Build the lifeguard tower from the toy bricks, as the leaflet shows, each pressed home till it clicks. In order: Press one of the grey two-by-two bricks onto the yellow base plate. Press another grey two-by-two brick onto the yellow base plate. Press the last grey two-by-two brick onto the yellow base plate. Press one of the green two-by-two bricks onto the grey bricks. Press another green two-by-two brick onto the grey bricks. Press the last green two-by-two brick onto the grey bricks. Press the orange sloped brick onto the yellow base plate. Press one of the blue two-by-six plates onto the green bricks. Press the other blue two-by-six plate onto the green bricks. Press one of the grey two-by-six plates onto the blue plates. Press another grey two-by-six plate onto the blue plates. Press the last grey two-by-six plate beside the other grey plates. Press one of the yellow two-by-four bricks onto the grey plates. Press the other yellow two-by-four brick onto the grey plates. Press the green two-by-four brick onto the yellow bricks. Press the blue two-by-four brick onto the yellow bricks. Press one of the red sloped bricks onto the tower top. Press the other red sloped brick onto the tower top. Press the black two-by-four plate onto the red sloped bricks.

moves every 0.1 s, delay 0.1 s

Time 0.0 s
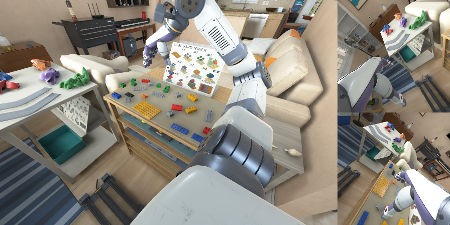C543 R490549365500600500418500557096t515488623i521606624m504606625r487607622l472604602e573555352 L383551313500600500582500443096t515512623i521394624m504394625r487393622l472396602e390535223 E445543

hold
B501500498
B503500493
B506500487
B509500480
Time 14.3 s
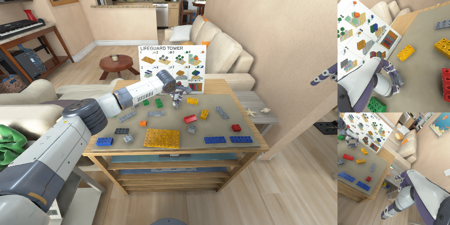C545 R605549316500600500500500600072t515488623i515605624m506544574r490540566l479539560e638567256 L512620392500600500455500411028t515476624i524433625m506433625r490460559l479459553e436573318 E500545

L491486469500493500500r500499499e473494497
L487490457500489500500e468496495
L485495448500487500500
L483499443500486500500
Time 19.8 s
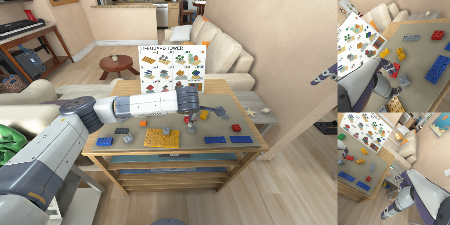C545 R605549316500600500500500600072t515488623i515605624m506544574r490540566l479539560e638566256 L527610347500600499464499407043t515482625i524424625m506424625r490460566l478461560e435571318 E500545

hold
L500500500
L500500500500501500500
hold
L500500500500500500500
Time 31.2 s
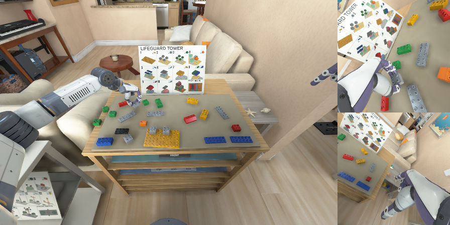C545 R605549316500600500500500600072t515488623i515605624m506544574r490540566l479539560e638567256 L453614384499600500431499427028t515474624i523432625m506431625r490458558l478459553e390570299 E500545

L527491442499526500500e487499488
L528496442499526500500e489498490
L528500441499526500500
L528501441499526500500
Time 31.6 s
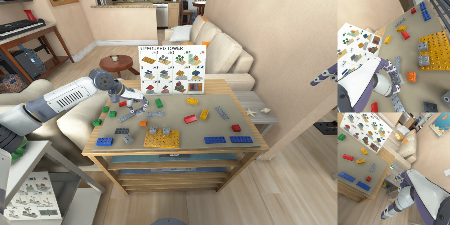C545 R605549316500600500500500600072t515488623i515605624m506544574r490540566l479539560e638567256 L464609361499600501411500455028t515474624i523432625m506431625r490458558l478459553e385569294 E500545

L528504442499526500500t499493498r499499499l500499499
L527507444499526499500
L523511452499522499500
L516515466499516500500
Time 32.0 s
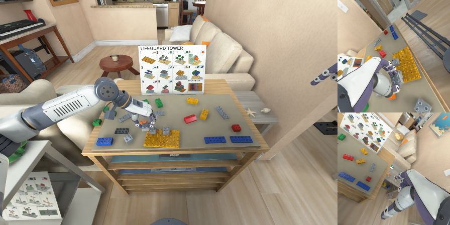C545 R605549316500600500500500600072t515488623i515605624m506544574r490540566l479539560e638566256 L475611338499600502400499490028t514474624i523432625m506431625r490458557l478459552e384572293 E500545

L510517480499509500500
L505515491e500504499
L502511497500501500500t501493499
L500507500
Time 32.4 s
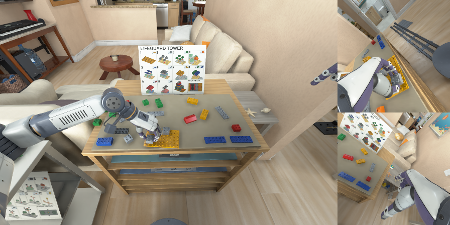C545 R605549316500600500500500600072t515488623i515605624m506544574r490540566l479539560e638566256 L480617328500600501400499505028t514474624i523432625m506431625r490457557l478458552e385575293 E500545

hold
L500501500
hold
hold
hold
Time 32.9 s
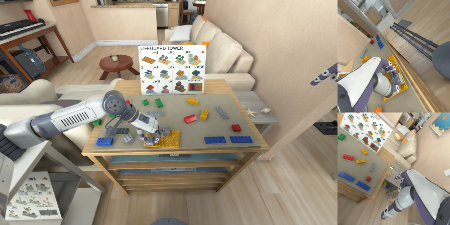C545 R605549316500600500500500600072t515488623i515605624m506544574r490540566l479539560e638566256 L480619328499600501400499506028t514474624i523432625m506431625r490457557l478458552e385575293 E500545

L500500501499498499500
L500501501498497498500
L500501500498497498500
L500502500
L500502500
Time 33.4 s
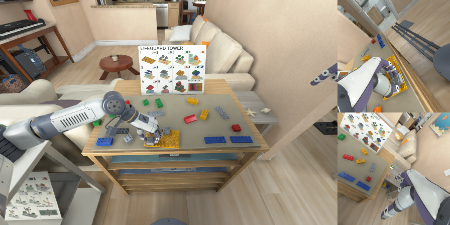C545 R605549316500600500500500600072t515488623i515605624m506544574r490540566l479539560e638566256 L480619328501600499400501503028t514474624i523432625m506431625r490457557l478458552e384576292 E500545

L500503500t502493499m500503499
hold
L500501500
hold
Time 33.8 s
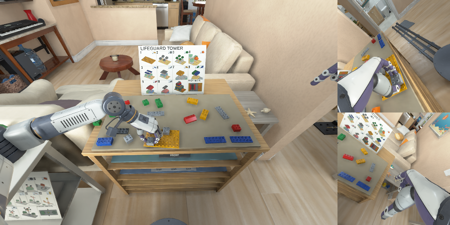C545 R605549316500600500500500600072t515488623i515605624m506544574r490540566l479539560e638566256 L480620328501600499400501502028t514474624i523432625m506431625r490457557l478458552e384576292 E500545

hold
L500504500t502486497i500507499m500507498r500500501l501501501
L500507500t504475492i499513497m499512496
L500510500t504468488i498516495m499515494r501500500
L500513500r500500499l500499499
L500512500i498516495r500499498
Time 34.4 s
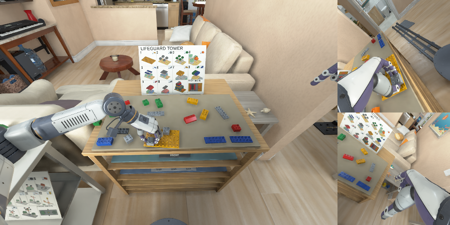C545 R605549316500600500500500600072t515488623i515605624m506544574r490540566l479539560e638567257 L480621328502600500400502502026t514473624i524433625m506432624r490458558l479459553e384577292 E500545

Lt504468488m500514495
L499507500l500500499
L499504500
L500502500
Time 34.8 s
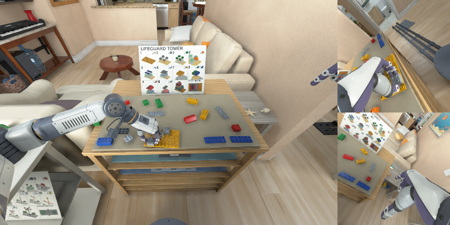C545 R605549316500600500500500600072t515488623i515605624m506544574r490540566l479539560e638567257 L480621328502600500400502502025t514473624i524433625m507432624r490457556l478458551e384577292 E500545

L500501500
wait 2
L500500500t502483496i499508498m499507498
L500499500t499500500i500501500m500501500
Lt500502500i500498500m500498500
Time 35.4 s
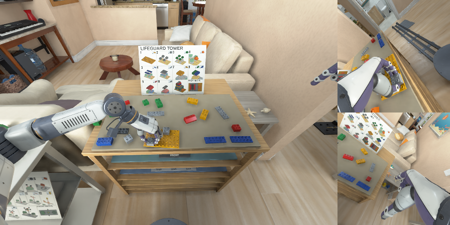C545 R605549316500600500500500600072t515488623i515605624m506544574r490540566l479539560e638566256 L480621328501600499400501502026t514474624i524433625m506432625r490457556l478458551e384577292 E500545

L500498500t500504500i500496500m500496500
L500495500t501508500i500492500m500492500r500501502l500501501
L499489500i500493500m500492500r500502505l501503503
L495479501500497500500t501504500i500496500m500497500r500501504l501502505
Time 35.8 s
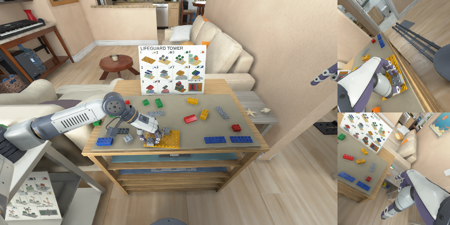C545 R605549316500600500500500600072t515488623i515605624m506544574r490540566l479539560e638566256 L480619328501600499400501502038t514480624i524427625m507426625r490457557l478459551e384576292 E500545

L490472502500492501500r500503504l501501503
L479475503500484501500r500502504l500500502
L469484505500476500500l500500502
L461494506500470500500
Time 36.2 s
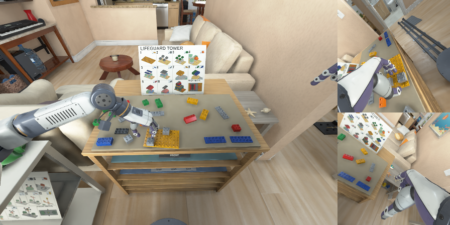C545 R605549316500600500500500600072t515488623i515605624m506544574r490540566l479539560e638566256 L474609329501600499401500486042t515482624i524425625m507425625r490460563l478461556e380572289 E500545

L459499507500468500500r500500502e474487464
L462504507500470500500l501500502e479489467
L468506506500475500500e485492473
L479506503500484501500r500499501e491496483
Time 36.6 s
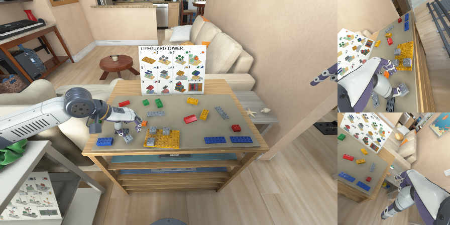C545 R605549316500600500500500600072t515488623i515605624m506544574r490540566l479539560e638567256 L458610332501600500416501446042t515482624i524425625m507425625r490461565l479461558e370567275 E500545

L489505502500492501500l500500501
L496503501500497500500l500500501
L499501501500499500500
L500500500
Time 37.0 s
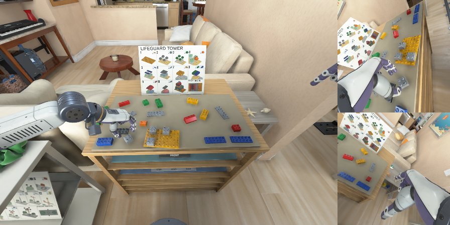C545 R605549316500600500500500600072t515488623i515605624m506544574r490540566l479539560e638567256 L454611332501600500423500436042t515482624i524425625m507425625r490460566l479461559e367566270 E500545

hold
hold
L500507500
L500513499500500501500
L500518499
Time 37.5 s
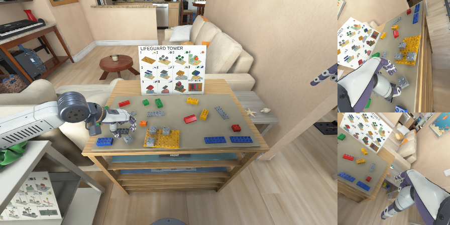C545 R605549316500600500500500600072t515488623i515605624m506544574r490540566l479539560e638567256 L454612332501600500423500437042t515482624i524425625m507425625r490460566l479461559e367566270 E500545

L500519499t500495500i500505500m500504501
L500518500
L500515500i500505500m500504500
L500510500t500496500i500505500m500506500
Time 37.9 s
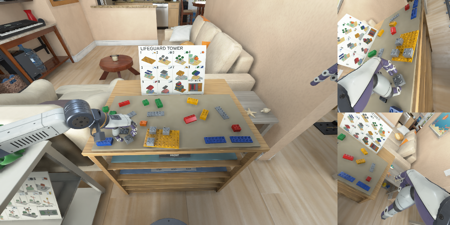C545 R605549316500600500500500600072t515488623i515605624m506544574r490540566l479539560e638567256 L454619332500600500423500436036t515479624i524428625m507427626r490460566l479461559e368569270 E500545

L500505500t500496500i500505500
Lt500496500i500505500m500505500
Lt500499500i500501500m500501500
Lt500495499i499502499m500503499r500500499l500500499
Lt500493498i499503499r500500497l501500497
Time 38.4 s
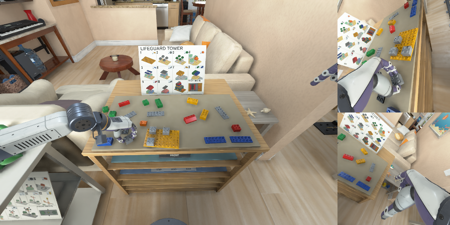C545 R605549316500600500500500600072t515488623i515605624m506544574r490540566l479539560e638567256 L454622332500600500423500437029t515476625i524432626m507432626r490460566l479461559e368570270 E500545

Lt501492498i499505499m500505498
Lr500500497
Lr500500497l500500498
Ll500500498
Lr500500497l500500498
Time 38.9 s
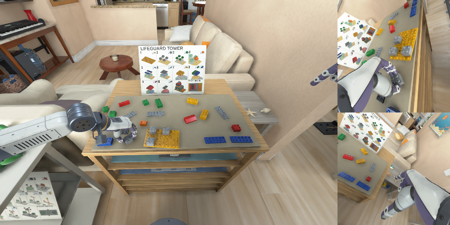C545 R605549316500600500500500600072t515488623i515605624m506544574r490540566l479539560e638567256 L454622332500600500423500437028t515475624i524433625m507433625r490460562l479461556e368570270 E500545

L500499500
L500496500t500493499r500499498l500499498
L503490500500502500500
L509483499500504500500
L521480497500510500500r499499499l500499499
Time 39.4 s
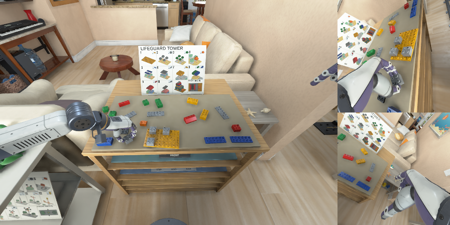C545 R605549316500600500500500600072t515488623i515605624m506544574r490540566l479539560e638567256 L454620332500600500422500437028t515476624i524433625m507433625r490459559l479460553e368569270 E500545

L536481495500518500500
L550487494500525500500e526504542
L558494494500529500500
L561498493500531500500
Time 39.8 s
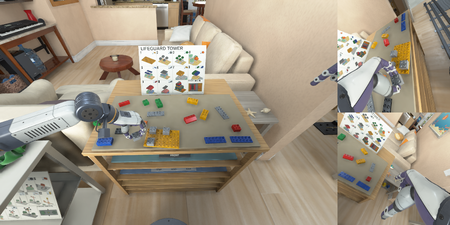C545 R605549316500600500500500600072t515488623i515605624m506544574r490540566l479539560e638566256 L467613330500600500410500457028t515476624i524433625m507433625r490458558l478459552e374570281 E500545

L559500492500530500500
L549503493500525500500
L536507495500518500500
L520511498500510500500
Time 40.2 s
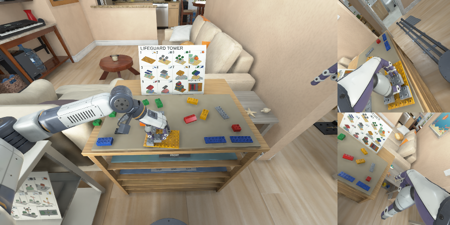C545 R605549316500600500500500600072t515488623i515605624m506544574r490540566l479539560e638566256 L491613327499600500400499497028t515476624i524433625m507433625r490458558l478459552e391574299 E500545

L509513499
L501511500
L499507500
L500503500
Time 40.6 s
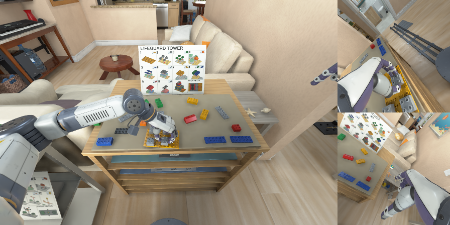C545 R605549316500600500500500600072t515488623i515605624m506544574r490540566l479539560e638566256 L496617327499600500400499506028t515476624i524433625m507433625r490458558l478459552e397577303 E500545

hold
L500500500
hold
hold
L500501500
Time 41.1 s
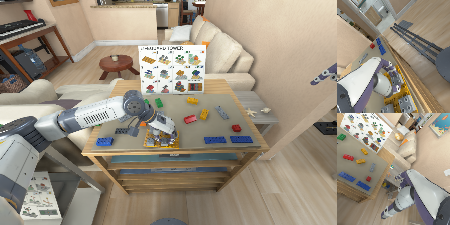C545 R605549316500600500500500600072t515488623i515605624m506544574r490540566l479539560e638566256 L496618327499600500400499506028t515476624i524433625m507433625r490458558l478459552e397577302 E500545

L500501500498500500500
L500502500
L500502500
L500502500
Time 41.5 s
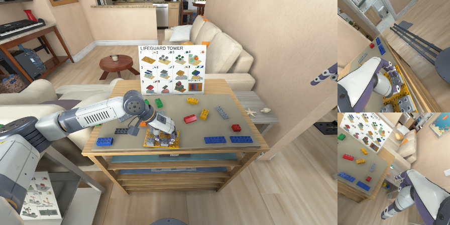C545 R605549316500600500500500600072t515488623i515605624m506544574r490540566l479539560e638566256 L496619327499600498400499506028t515476624i524433625m507433625r490458558l478459552e397578302 E500545

L500502500
L500502500
hold
hold
L500504500t501484496i500507498m499507498
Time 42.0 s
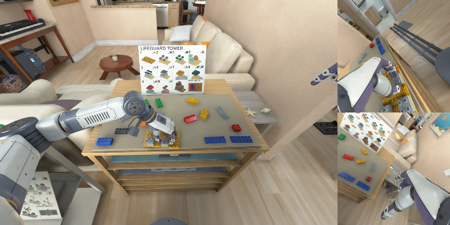C545 R605549316500600500500500600072t515488623i515605624m506544574r490540566l479539560e638566256 L496619327499600498400499506028t515476624i524433625m507433625r490458558l478459552e397578302 E500545

L500507500t502473491i499512496m499512496
L500510500t503467488i498515495m499515494r500499499e499501499
L500513500l500499499
L500511500r500499498
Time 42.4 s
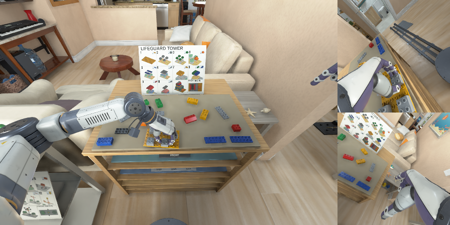C545 R605549316500600500500500600072t515488623i515605624m506544574r490540566l479539560e638567256 L496621327499600499400500506025t515475624i524435625m506434624r490458558l478459552e397578302 E500545

Li498515495
L500507500
L500504500
L500502500
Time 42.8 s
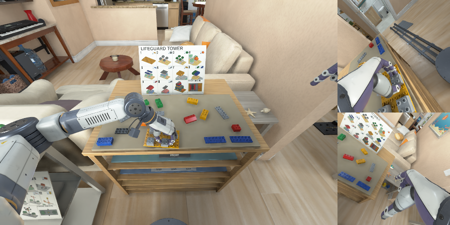C545 R605549316500600500500500600072t515488623i515605624m506544574r490540566l479539560e638567257 L496621327499600499400499506025t515475624i524435625m506434624r490457556l478458551e397578303 E500545

L500501500
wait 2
L500500500t502483496i499508498m500508498
Lt500501500i500501500m500501500
L500499500t500502500i500498500m500498500
L500499500t500504500i500496500m500496500
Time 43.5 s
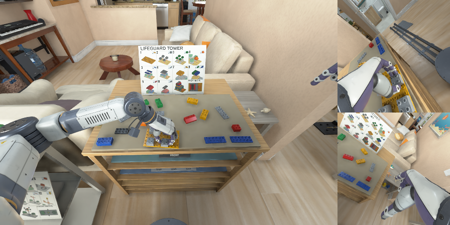C545 R605549316500600500500500600072t515488623i515605624m506544574r490540566l479539560e638566256 L496620327499600498400499506028t515477624i524434625m507433625r490457556l478458551e397578302 E500545

L500495500t500506500i500492500m500492500r500501502l500501501
L499490501t500506500i500492500m500492500r500501504l501502505
L496480503t500503500i500495500m500495500l500501503
L489474507r500501506l501502504
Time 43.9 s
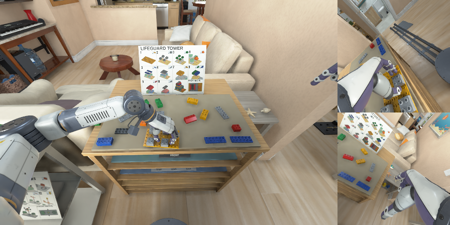C545 R605549316500600500500500600072t515488623i515605624m506544574r490540566l479539560e638566256 L496618327499600498400499506042t515483624i524426625m507425625r490459559l478460554e397577303 E500545

L477477514500499500500t500499500r500501505l501502503
L465486522r500501505
L455493528500498500500r500500502l500500502
L450498532501498500500r500500502e478493483
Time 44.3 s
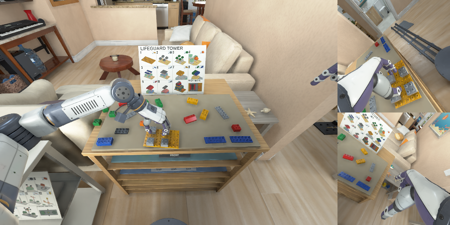C545 R605549316500600500500500600072t515488623i515605624m506544574r490540566l479539560e638566256 L485609334499600499400499505042t515482624i524425625m507425625r490460565l479462558e392573300 E500545

L448500533501497500500r500500501l500500501
L447500533l500500501
L447500533500498500500
L447501533500497500500
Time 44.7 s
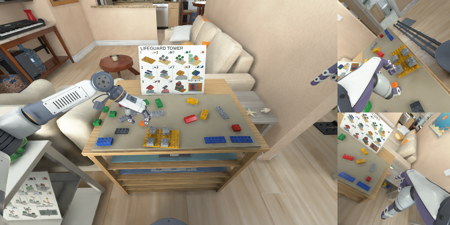C545 R605549316500600500500500600072t515488623i515605624m506544574r490540566l479539560e638566256 L464609347500600500400500501042t515482624i524425625m507425625r490460566l478462559e384571294 E500545

L448501533500497500500
L447500533e498494499
L448500533501498500500e501493503
L449501533501497501500
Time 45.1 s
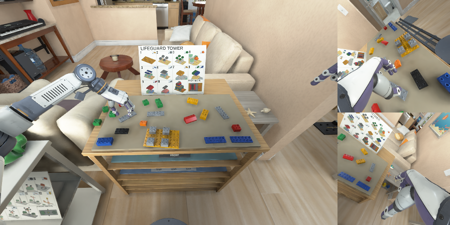C545 R605549316500600500500500600072t515488623i515605624m506544574r490540566l479539560e638567256 L442609361500600499400500498042t515482624i524425625m507425625r490460566l478461559e382570292 E500545

L456504528
L464506524501498500500
L477506516
L487505508
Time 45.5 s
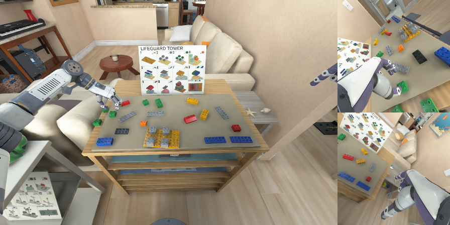C545 R605549316500600500500500600072t515488623i515605624m506544574r490540566l479539560e638567256 L425611372501600500400501494042t515482624i524425625m507425625r490460566l478461559e384569294 E500545

L496502503500500501500
hold
hold
hold
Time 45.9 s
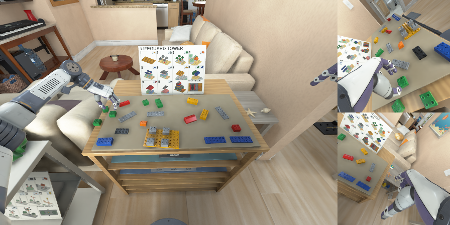C545 R605549316500600500500500600072t515488623i515605624m506544574r490540566l479539560e638567256 L423612373500600500400500494042t515482624i524425625m507425625r490460566l478461559e386569296 E500545

L500506500
L500513500500501501500
L500519500
L500520500t500495500i500504500m500505500
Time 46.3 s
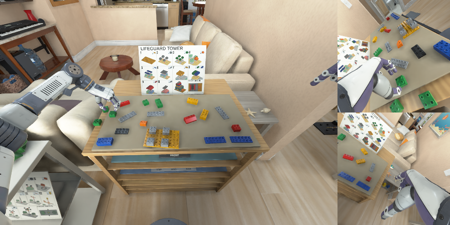C545 R605549316500600500500500600072t515488623i515605624m506544574r490540566l479539560e638567256 L423615373500600500400500495042t515482624i524425625m507425625r490460566l478461559e386570296 E500545

L500518500
L500515500t500495500i500504500
L500509500t500496500i500504500m500505500
L500505500t500496500i500504500m500505500
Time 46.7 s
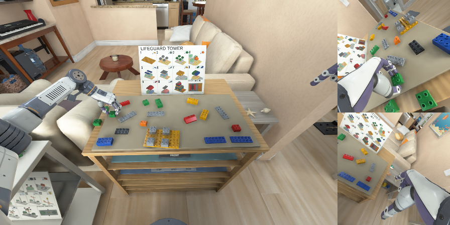C545 R605549316500600500500500600072t515488623i515605624m506544574r490540566l479539560e638567256 L423622373500600500400500495033t515477624i524429625m507429625r490460566l478461559e387573296 E500545

Lt500496500i500504500
Lt500499500i500499500m499500500
Lt500495499i499501500m499502499r500500499
Lt501493498i499502499m500503498r500500497l501499498
Lm500504499l501499497
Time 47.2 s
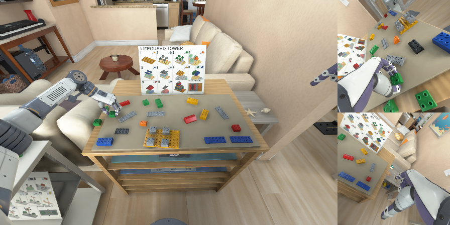C545 R605549316500600500500500600072t515488623i515605624m506544574r490540566l479539560e638567256 L423623373500600500400500495029t515476625i524431625m506431625r490460566l478461559e387574296 E500545

Li500504499m500505499r500500497
Lt500493499m500504499r500500497l501499498
Lr500500497l500500498
Lr500500497l500500498
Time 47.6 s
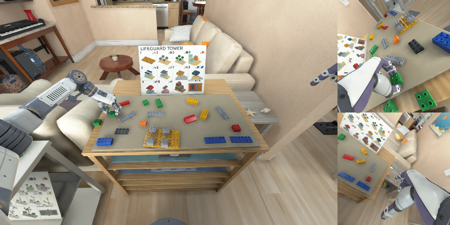C545 R605549316500600500500500600072t515488623i515605624m506544574r490540566l479539560e638567256 L422623373499600500400500495028t515475624i524432625m506432625r490460562l479460556e387574296 E500545

hold
Lr500499498l500499498
hold
hold
Lr500499498l500499499
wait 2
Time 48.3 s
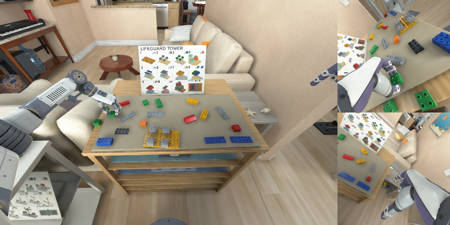C545 R605549316500600500500500600072t515488623i515605624m506544574r490540566l479539560e638567256 L423623373499600500400499495028t515475624i524432625m507432625r490458558l478459552e387574296 E500545

L500498500
L501495499
L505488496e495493498
L512482491500501500500e492491495
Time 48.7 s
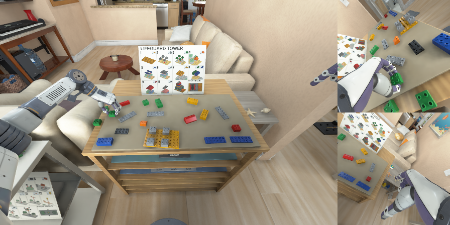C545 R605549316500600500500500600072t515488623i515605624m506544574r490540566l479539560e638567256 L423622372499600500400499495028t515475624i524432625m507432625r490458557l478458552e387573295 E500545

L524478480500502500500e488493490
L536478471500503500500e486495486
L545483464500503499500e488498488
L550489461499503499500e491499490
